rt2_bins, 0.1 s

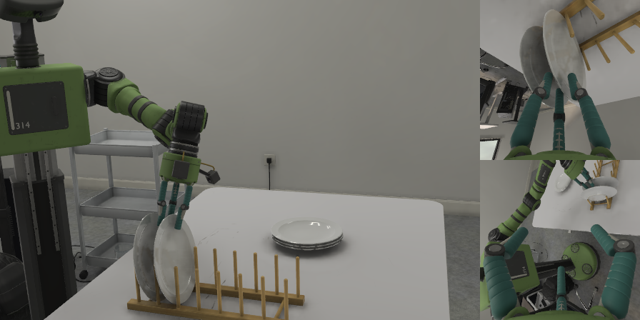R 479 -131 464, -2 82 -57, 96 -13 -23, 102. L 636 184 172, 13 -32 -94, 77 63 -10, 30. Camera 1728 -178 598, -87 43 -25, 45 89 -4

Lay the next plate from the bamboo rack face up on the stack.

0 128 128 128 128 128 128 0 128 128 128 128 128 128 181
